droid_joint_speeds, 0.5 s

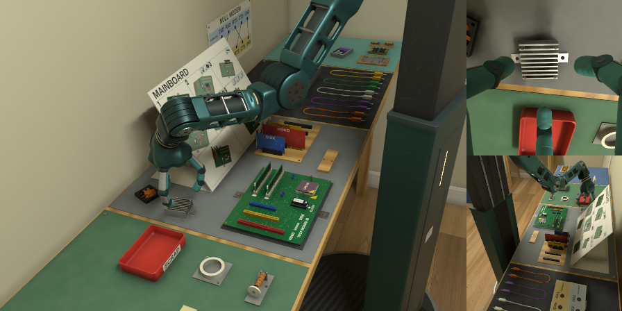R joints -74 35 66 -41 -95 -105, 286 448 71, 1 -6 -100, -99 12 -2, 69, tips 0 -42 153, 37 21 153, -37 21 152. Torso joints 733. Base. Camera -419 1000 723, 57 -62 -54, -76 -65 -7

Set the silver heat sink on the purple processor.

[0.06, -0.02, -0.07, 0.01, 0.10, 0.03, 0.54, 0.000, 0.000, 0.000, 0.000, 0.000, 0.000, 0.000, 0.000, 0.000, 0.000, 0.000, 0.000, 0.000]
